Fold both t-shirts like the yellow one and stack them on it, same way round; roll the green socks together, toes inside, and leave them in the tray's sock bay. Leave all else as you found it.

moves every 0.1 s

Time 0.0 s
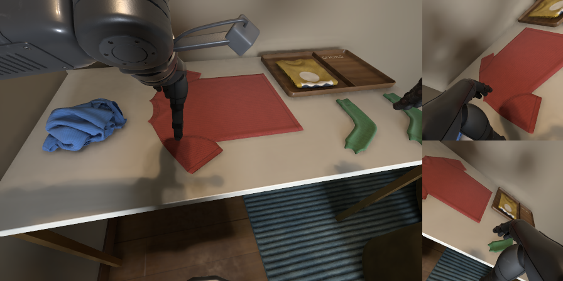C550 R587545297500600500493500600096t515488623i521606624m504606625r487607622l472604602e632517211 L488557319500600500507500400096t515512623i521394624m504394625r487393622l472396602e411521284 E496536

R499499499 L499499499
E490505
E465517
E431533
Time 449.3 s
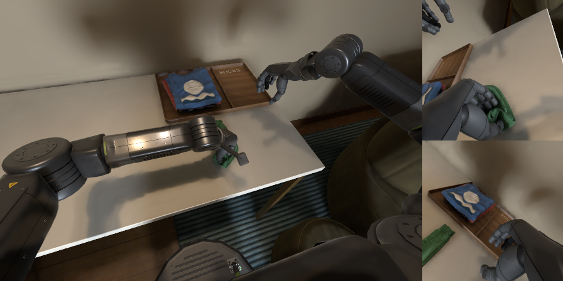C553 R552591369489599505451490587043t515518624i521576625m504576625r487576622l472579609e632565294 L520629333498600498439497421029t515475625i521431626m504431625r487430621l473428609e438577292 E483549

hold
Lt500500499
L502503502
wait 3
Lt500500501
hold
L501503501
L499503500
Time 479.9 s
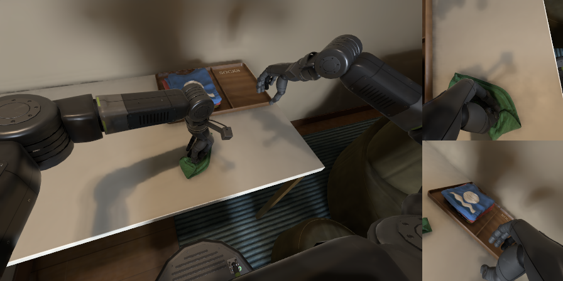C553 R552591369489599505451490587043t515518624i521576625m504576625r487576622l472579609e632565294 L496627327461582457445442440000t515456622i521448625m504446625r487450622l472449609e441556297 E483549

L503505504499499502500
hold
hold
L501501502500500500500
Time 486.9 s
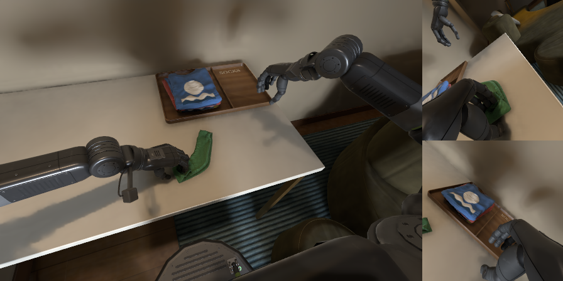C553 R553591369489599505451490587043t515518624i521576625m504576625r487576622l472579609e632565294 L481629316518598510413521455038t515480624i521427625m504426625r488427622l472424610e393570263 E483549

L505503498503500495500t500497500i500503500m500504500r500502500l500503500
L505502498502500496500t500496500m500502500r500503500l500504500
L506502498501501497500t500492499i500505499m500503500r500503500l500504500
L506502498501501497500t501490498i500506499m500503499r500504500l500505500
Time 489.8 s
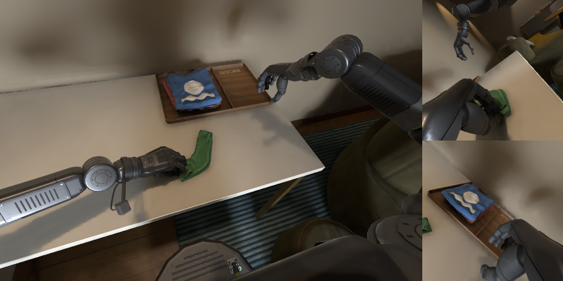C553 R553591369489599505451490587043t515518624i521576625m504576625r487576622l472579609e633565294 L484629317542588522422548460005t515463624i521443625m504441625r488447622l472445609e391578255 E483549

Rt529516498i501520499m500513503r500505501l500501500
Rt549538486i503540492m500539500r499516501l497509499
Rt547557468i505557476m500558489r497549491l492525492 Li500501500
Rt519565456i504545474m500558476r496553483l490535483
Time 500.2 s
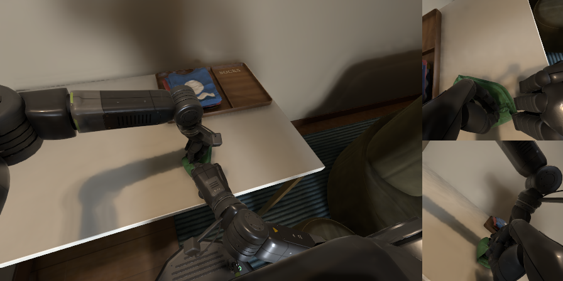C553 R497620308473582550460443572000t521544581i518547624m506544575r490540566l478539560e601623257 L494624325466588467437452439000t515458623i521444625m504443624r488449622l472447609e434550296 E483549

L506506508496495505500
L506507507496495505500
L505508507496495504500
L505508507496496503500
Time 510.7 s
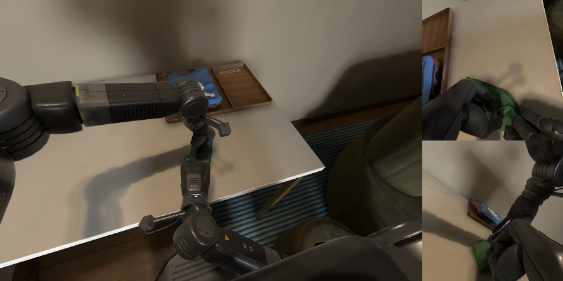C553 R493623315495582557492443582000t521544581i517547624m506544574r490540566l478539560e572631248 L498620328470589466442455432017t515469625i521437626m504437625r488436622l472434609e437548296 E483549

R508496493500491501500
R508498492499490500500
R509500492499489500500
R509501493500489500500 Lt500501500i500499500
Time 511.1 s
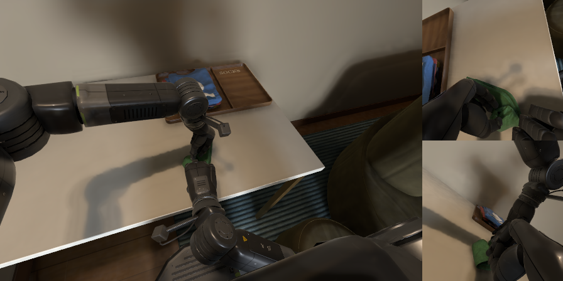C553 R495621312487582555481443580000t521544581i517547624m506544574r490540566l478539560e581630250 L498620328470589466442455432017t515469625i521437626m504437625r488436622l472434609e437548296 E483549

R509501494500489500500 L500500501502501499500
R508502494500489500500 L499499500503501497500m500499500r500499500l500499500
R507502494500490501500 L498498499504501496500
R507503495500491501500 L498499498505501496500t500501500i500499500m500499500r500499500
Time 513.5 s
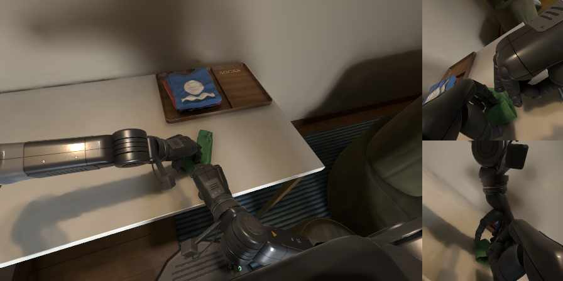C553 R498620307475582551463443574000t521544581i517547624m506544574r490540566l478539560e599624255 L491623321509599508424512436040t515481625i521426626m504426626r487425622l472423609e404562277 E483549

L501516501504500496500
L502513501503500496500
L502509502
L501505502501500499500
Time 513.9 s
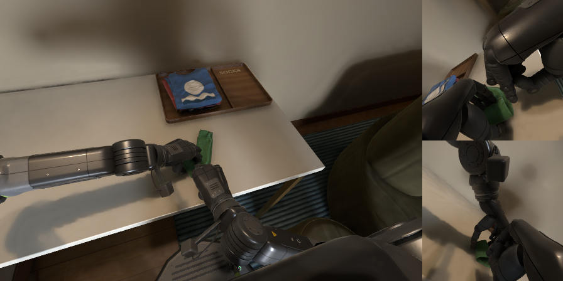C553 R498620307475582551463443574000t521544581i517547624m506544574r490540566l478539560e599624255 L492628322514598512425519436041t515481625i521425626m504425626r487425622l472423609e402568274 E483549

L501502501
L501502500
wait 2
R503505502
L501503500
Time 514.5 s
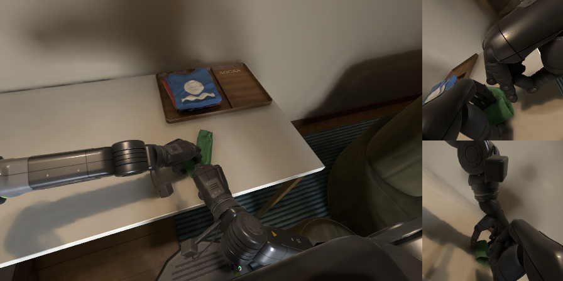C553 R498620307475582551463443574000t521544581i517547624m506544574r490540566l478539560e599624255 L492628322515598513425519436041t515481625i521425626m504425626r487425622l472423609e402569274 E483549

R503505502
hold
R503504502
hold
Li500501500m500501500r500501500
L501503500501501499500t500501500i500499500m500500499r500499500l500499500
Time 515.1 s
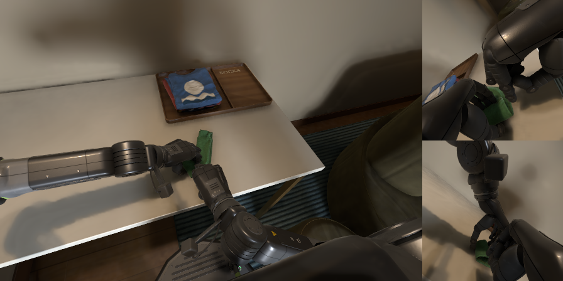C553 R498621308475582551463443574000t521544581i517547624m506544574r490540566l478539560e600624255 L492628321514598513425519436041t515481625i521425626m504425626r487425622l472423609e402569274 E483549

L501504500502501498500t500499500i500501500m500501500r500501500l500501500
L501505500503500497500m500501500l500501500
L502504501502500497500i500502500m500500501
L502504501502500498500t501497500i500502500m500501500r500504500l500504500
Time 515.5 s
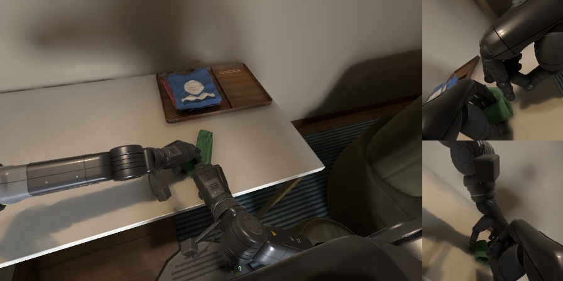C553 R498621308475582551463443574000t521544581i517547624m506544574r490540566l478539560e600624255 L492629321518597516426524438039t515480625i521426626m504425625r487425622l472423609e401572272 E483549

L502504502502500498500t501498500r500501500l500501500
Lt500497499i500502499m500502499r500505500l500505500
L503504502501500499500t501493498i500504499m500503499r500505500l500505500
L503503502501500499500t501489498i500506499m500503499l500505500
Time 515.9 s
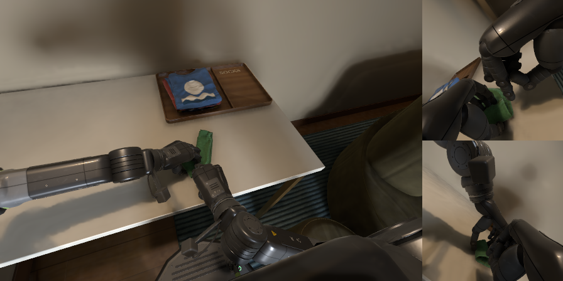C553 R498620308475582551463443574000t521544581i517547624m506544574r490540566l478539560e600624255 L492629322520596518426527438033t515476624i521429625m504427625r487430622l472429609e401574270 E483549

L503502502t501487497i500507499m500504499
Li500506499r500502500l500502500
L503502502498500501500t500493499i500505499m500503500r500503500l500502500
L503501502497500503500m500503500r500503500l500503500
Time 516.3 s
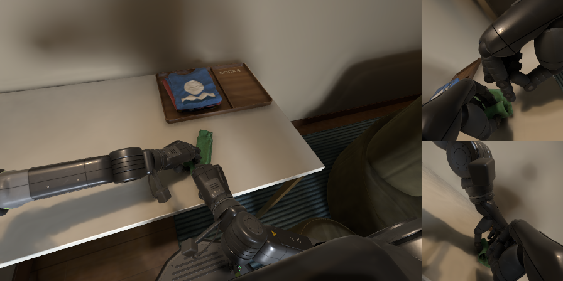C553 R498620308475582551463443574000t521544581i517547624m506544574r490540566l478539560e600624255 L493629322521596518427528438015t516464621i521436624m504431624r488434622l472432609e401574271 E483549

L503501502497500504500t500497500i500503500m500503500r500503500
L503501502497500504500t500497499i500503500m500503500r500503500l500503500
L504500502496500505500i500503500r500503500l500503500
L503500503495500506500t500497499i500504499m500503500l500503500
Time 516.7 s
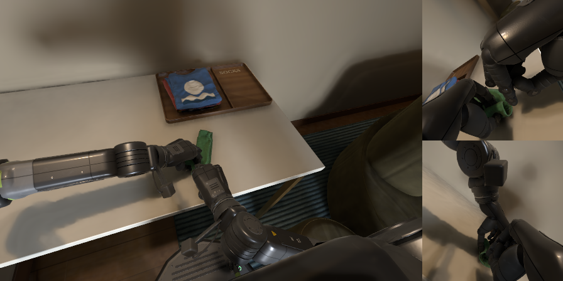C553 R498621308475582551463443574000t521544581i517547624m506544574r490540566l478539560e600624255 L493628323515598514425521437010t516462621i521438624m504434624r487437622l472435609e403570275 E483549

L503500503495501506500t500499500i500503499m500502500r500502500e489477496
L503501502496501505500t500501501i500501500l500502500
L502501501t499502501r500502500
Lt499503502i500499501m500500501
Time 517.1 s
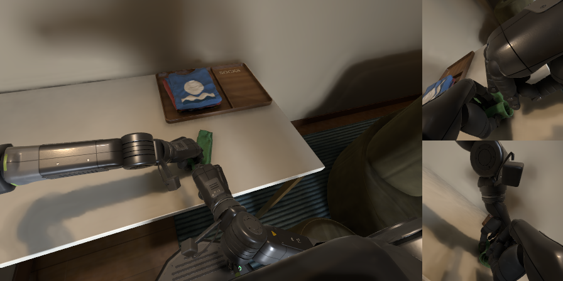C553 R498621308475582551463443574000t521544581i517547624m506544574r490540566l478539560e599624255 L494628323509599508424513436011t516463622i521439624m504436624r487439622l472438609e406565279 E483549

Lt499503501l500501500
Lr500501500
Lm500501500r500502500l500502500
Lt500501500
Lt500499500i500501500
L502502501t501494499i500504499m500502499
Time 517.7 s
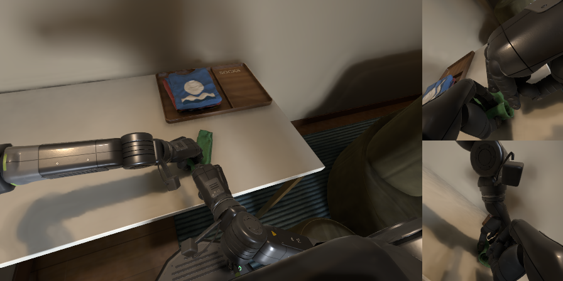C553 R498621308475582551463443574000t521544581i517547624m506544574r490540566l478539560e599624255 L494628323509599509424513436014t515466623i521439625m504437625r487442622l472440609e406565279 E483549

L503502502t501489497i499506498m500503499
Lt501489497i499506498m500503499
Lm500503499
Li500505499r500501500l500501500
Lt501492498i500506499
Lt501492497
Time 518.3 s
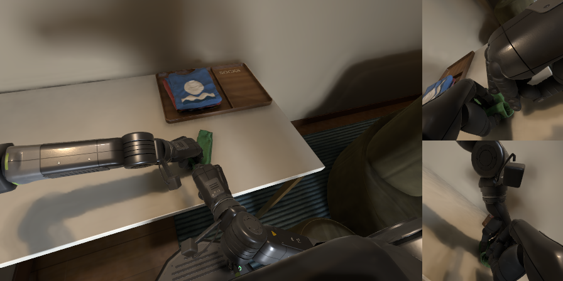C553 R498621308475582551463443574000t521544581i517547624m506544574r490540566l478539560e600624255 L494628323509599509424513436006t516461623i521441625m504439624r487443622l472442609e407565279 E483549

Lm500503499r500501500l500501500
Lt501491497i500507498r500502500
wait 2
Lm500503500l500501500
R503504501
R503507501 L502499502498498502500
R503510500501500501500 L503497504496497505500t501490497i499507498m500503499r500501499
R503513500502500501500 L505495505495497506500l500501500
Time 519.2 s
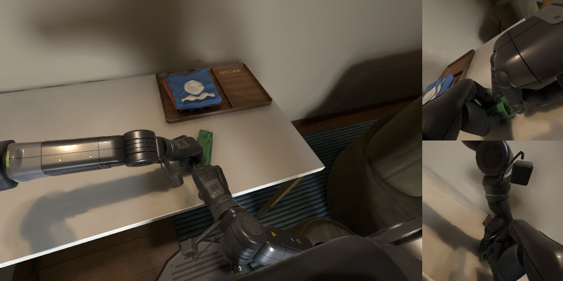C553 R498622308475582551463443573000t521544581i517547624m506544574r490540566l478539560e600624255 L494627324507600506425509434006t516461623i521441625m504440625r487445622l472443609e408563281 E483549

R503513500e478510496 L505496505494497507500i500508498m500503499
R503512500501501501500e477510497 L505496505494496507500m500504499r500501500
R503511500501500501500e477511496 L505497506493496507500t501489496
R503508500501500501500e475512495 L505498506492495507500i499508497l500501500
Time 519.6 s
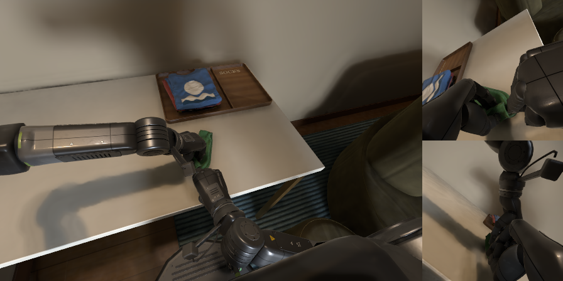C553 R498625307474581553464441572000t521544581i517547624m506544574r490540566l478539560e602623254 L495625325498600499428498431005t516462623i521442626m504441625r487445621l472444609e414558286 E483549

L505499506492495508500r500501500
L505499507492494508500t501488496
L505499507492494508500r500501500
L505499507491494508500
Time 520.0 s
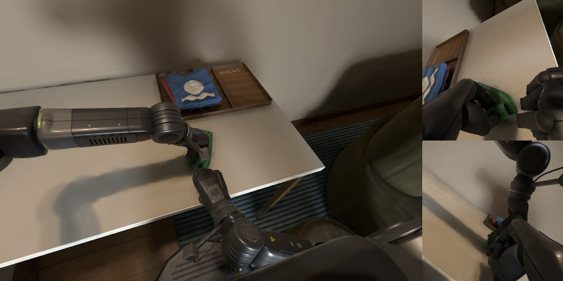C553 R498626307473580553464440572000t521544581i517547624m506544574r490540566l478539560e603623254 L497624327487598486435481426005t515462624i521442625m503441625r487446622l472445609e422554291 E483549

L505500508491493508500m501504499
L505501508491492507500e496491498
L504503508492492506500e495493498
L504503508492492506500i500508498r500501500l500501500
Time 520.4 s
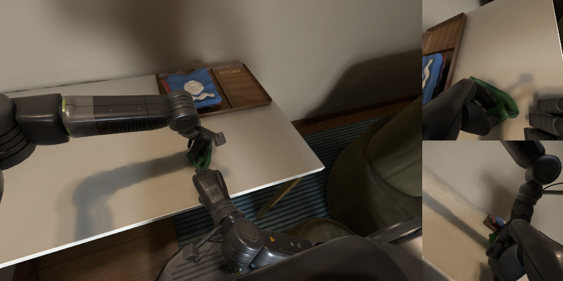C553 R498626307473580553464440572000t521544581i517547624m506544574r490540566l478539560e602623254 L498623328480594473445466423005t515462624i521442625m504442625r487446622l472445609e431551295 E483549

L504504508492491506500
L504504509493491505500
L504505508493492504500t501487496i499508497m500504498
L504505508493492504500r500501500
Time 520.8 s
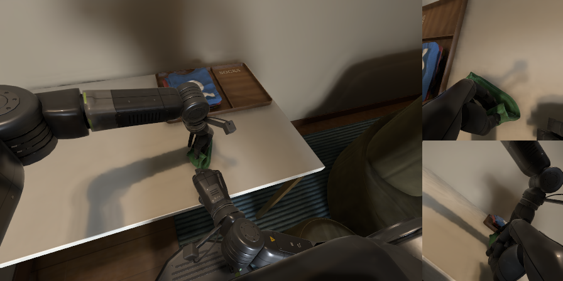C553 R498626307473580553464440572000t521544581i517547624m506544574r490540566l478539560e602623254 L499624330478589460457455422004t515462624i521443626m504442625r487447622l472446609e438552297 E483549

L503505508493492504500i499508497
L503505508493493504500
L503506507494493503500i500509497l501501500
L503506507495494502500
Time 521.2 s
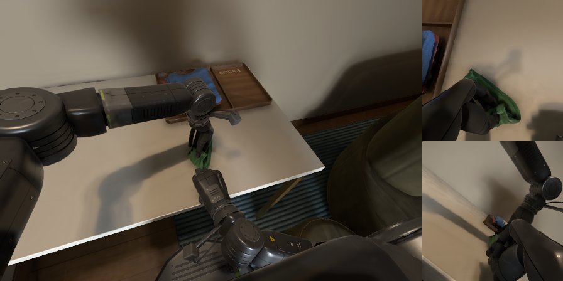C553 R498626307473580553464440572000t521544581i517547624m506544574r490540566l478539560e602623254 L500625332479584450468445423004t515462624i521443625m504442625r487448622l472446609e445554298 E483549

L502506506496495502500
L502505504497497501500t502486495
hold
hold
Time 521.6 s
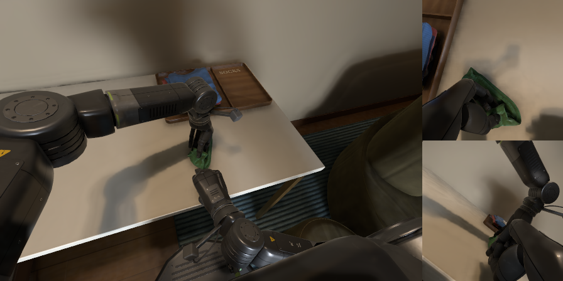C553 R498626307473580553464440572000t521544581i517547624m506544574r490540566l478539560e602623254 L500626333480581445473442424004t515462624i522443625m504442625r487448622l473446609e448556298 E483549

hold
hold
L501501503
L501501504
hold
L501502503
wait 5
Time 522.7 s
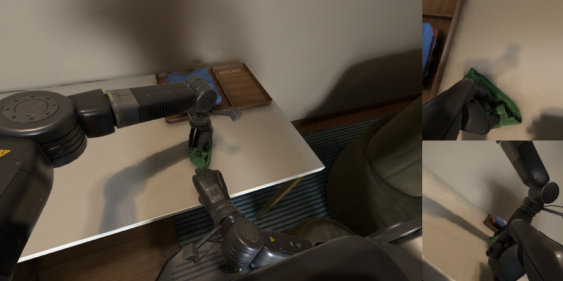C553 R498626307473580553464440572000t521544581i517547624m506544574r490540566l478539560e602623254 L500626333480581445472442423004t515462624i522443625m504442625r487448622l473446609e448555298 E483549

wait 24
R503501503500501500500 L501502503500499501500
R503498506499502500500 L501502504500498501500
R503497508499502499500 L501502505500497500500
R504497509498502499500 L501503506500497500500
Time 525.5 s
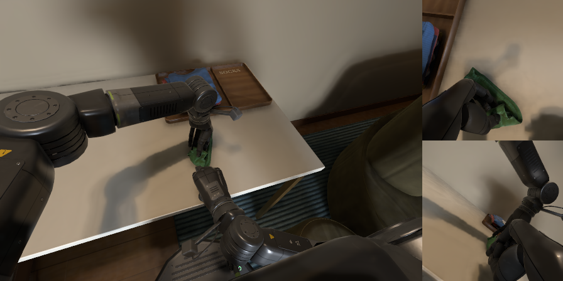C553 R498624309475581553465441573000t521544581i517547624m506544574r490540566l478539560e601623255 L500626334481581445474442423004t515462624i522443625m504442625r487448622l473446609e448555298 E483549

R504497511499503500500 L501503506500496500500e472504495
R504498512499503500500 L502503506500496500500e473506495
R503499512499503500500 L502502505500497500500e472506495
R503500512499503500500 L501502505500498500500e473504496
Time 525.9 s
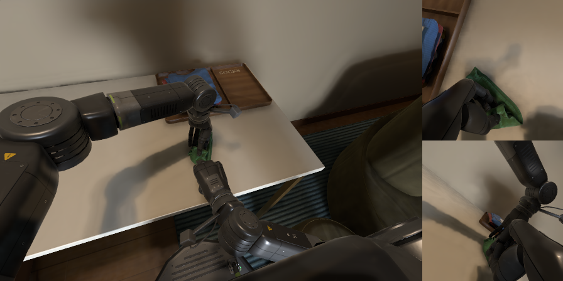C553 R499622313477582553467443575000t521544581i517547624m506544574r490540566l478539560e598624257 L500627335484581444478442422004t515462624i522443625m504442625r487448622l473446609e448558298 E483549

R503501514499503500500 Le471502495
R503502514500504500500 L501502503500499500500
R502503513
R502504510500503500500
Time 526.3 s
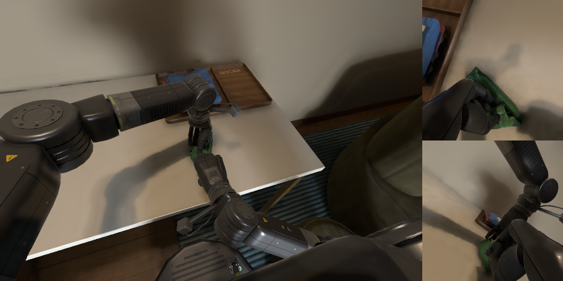C553 R499622318479582553470443577000t521544581i517547624m506544574r490540566l478539560e595625258 L500627336485581444479442421004t515462624i522443625m504442625r487448622l473446609e448559298 E483549

R502504509
R502503509500503500500
R503503511500503500500
R503504512500503500500
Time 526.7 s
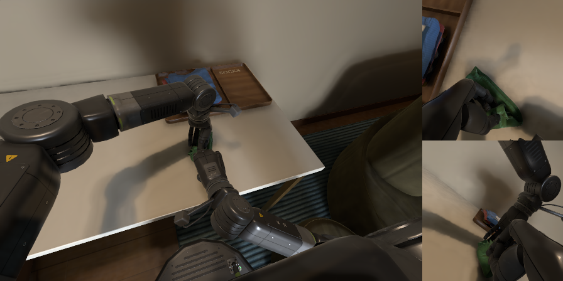C553 R499622321481582554473443578000t521544581i517547624m506544574r490540566l478539560e593626260 L500627336485581444479442421004t515462624i522443625m504442625r487448622l473446609e448559298 E483549

R503506511
R502508508
R503512505
R503515503
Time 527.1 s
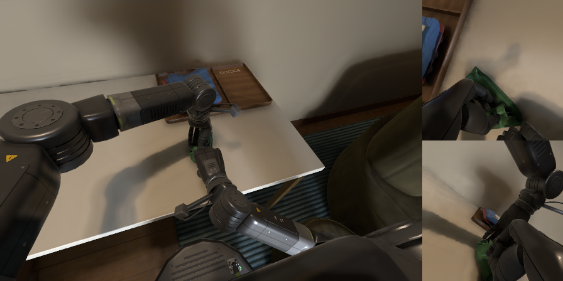C553 R499624325482582554474443578000t521544581i517547624m506544574r490540566l478539560e592626260 L500627336485581444479442421004t515462624i522443625m504442625r487448622l473446609e448559298 E483549

R503515502e479507500
R503513501e478507501
R502511501e478507500
R502510500e477508498
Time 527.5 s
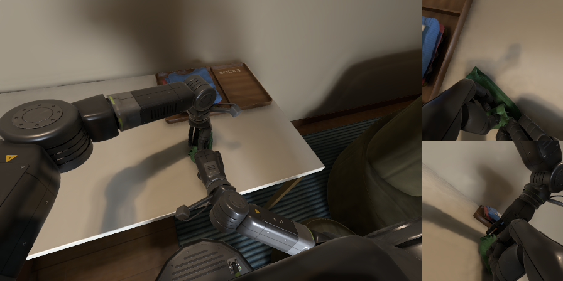C553 R499628325482582554474443578000t521544581i517547624m506544574r490540566l478539560e594626260 L500627336485581444479442421004t515462624i522443625m504442625r487448622l473446609e448559298 E483549

R502508500e476508499
hold
hold
hold
R502504501
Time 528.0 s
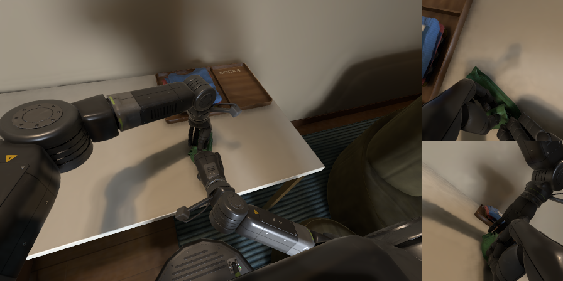C553 R499629325482582554474443578000t521544581i517548624m506544574r490540566l478539560e594626260 L500627336485581444479442421004t515462624i522443625m504442625r487448622l473446609e448559298 E483549

R502505502
R502505502
hold
R503500500
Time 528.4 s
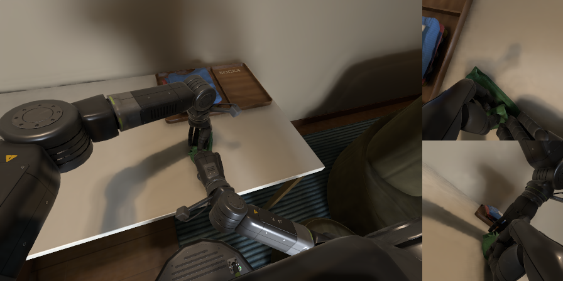C553 R499630325482582554474443578000t521544581i517548624m506544574r490540566l478539560e594626260 L500627336485581444479442421004t515462624i522443625m504442625r487448622l473446609e448559298 E483549

R503495498i500501500
R504490496
R505487494i500501500
R508489493500498500500
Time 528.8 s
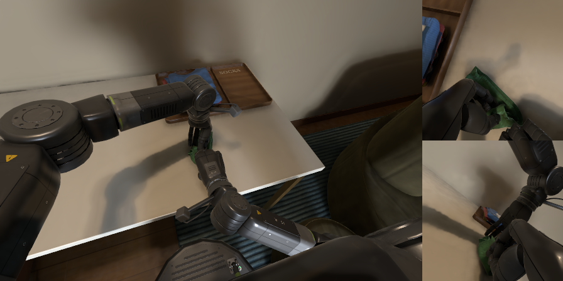C553 R499625323482582554474443578000t521544580i518546624m506544574r490540566l478539560e594626260 L500627336485581444479442421004t515462624i522443625m504442625r487448622l473446609e448559298 E483549

R511493492500496500500
R516497492500492500500i500502501
R519499493500489500500
R520501496500488500500
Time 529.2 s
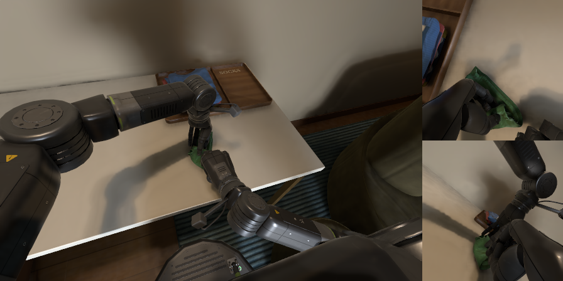C553 R504622320476582551464443574000t521544581i518548624m506544574r490540566l478539560e604621261 L500627336485581444479442421004t515462624i522443625m504442625r487448622l473446609e448559298 E483549

R519503498500488500500
R518504500500489501500
R518504500500489501500
R518504501500489501500
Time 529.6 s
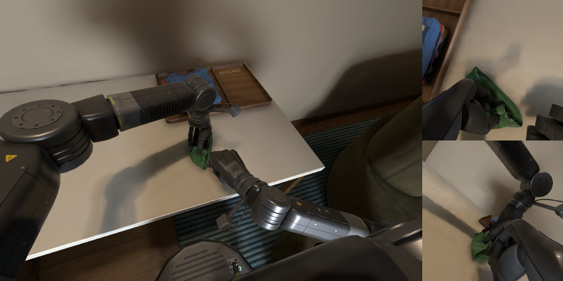C553 R510622319467582547453443567000t521544581i518548625m506544574r490540566l478539560e619610264 L500627336485581444479442421004t515462624i522443625m504442625r487448622l473446609e448559298 E483549

R519504502500488501500
R519505502501488501500
R519505503501489501500
R518505502501489502500
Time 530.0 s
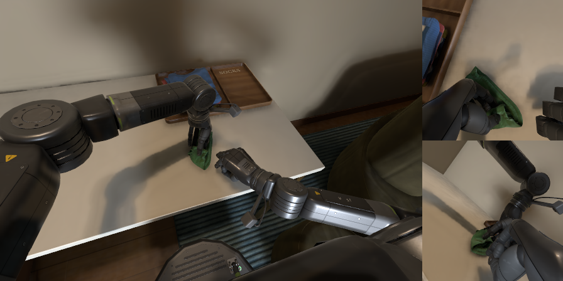C553 R515623319459582541442442558000t521544581i518548625m506544574r490540566l478539560e630595267 L500627336485581444479442421004t515462624i522443625m504442625r487448622l473446609e448559298 E483549

R517504503501490502500
R516505502501490502500
R515504503501490502500
R515505503501491502500
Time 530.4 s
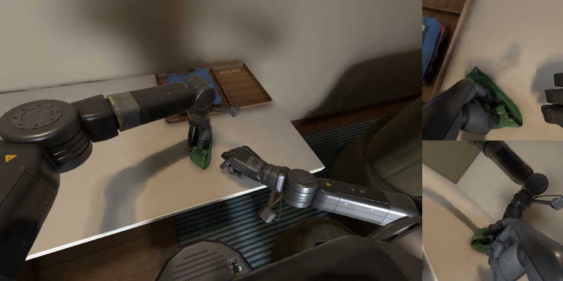C553 R519624320452581534435441548000t521544581i518548625m506544574r490540566l478539560e636586267 L500627336485581444479442421004t515462624i522443625m504442625r487448622l473446609e447559298 E483549

R514505502501492503500
R513504502502492503500
R511502503502493502500
R509501502
